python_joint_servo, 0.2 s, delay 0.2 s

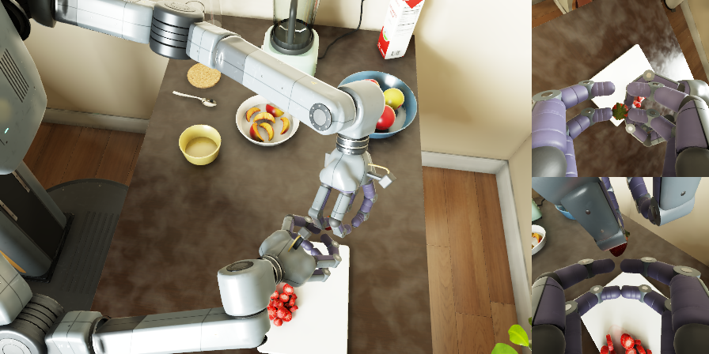R joints 28 29 -14 83 -109 63 -136, 778 -130 125, 53 64 -56, 77 -64 0, 6, tips 22 -16 155, 22 9 153, -22 9 154, -22 -9 154. L joints 78 2 -60 48 83 -80 95, 815 -121 182, 6 -52 -85, -59 -71 39, 15, tips 22 18 154, 22 -17 154, -22 -21 156, -22 22 156. Torso joints 548. Camera 688 -554 1068, -4 51 -86, 99 12 2
right.servo_j([0.492, 0.504, -0.240, 1.454, -1.903, 1.102, -2.369])
right.gripper.move(0.006)
right.move_thumb(0.022, -0.016, 0.155)
right.move_index(0.022, 0.009, 0.153)
right.move_middle(-0.022, 0.009, 0.154)
right.move_ring(-0.022, -0.009, 0.154)
left.servo_j([1.369, 0.030, -1.049, 0.838, 1.441, -1.397, 1.661])
left.gripper.move(0.015)
left.move_thumb(0.022, 0.018, 0.154)
left.move_index(0.022, -0.017, 0.154)
left.move_middle(-0.022, -0.021, 0.156)
left.move_ring(-0.022, 0.022, 0.156)
torso.move(0.548)

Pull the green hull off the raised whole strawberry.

right.gripper.move(0.009)
right.move_thumb(0.022, -0.014, 0.155)
right.move_index(0.022, 0.015, 0.156)
right.move_middle(-0.022, 0.015, 0.156)
right.move_ring(-0.022, -0.015, 0.155)
left.servo_j([1.376, 0.025, -1.047, 0.823, 1.443, -1.403, 1.654])
left.move_index(0.022, -0.016, 0.154)
left.move_middle(-0.022, -0.016, 0.154)
left.move_ring(-0.022, 0.016, 0.153)
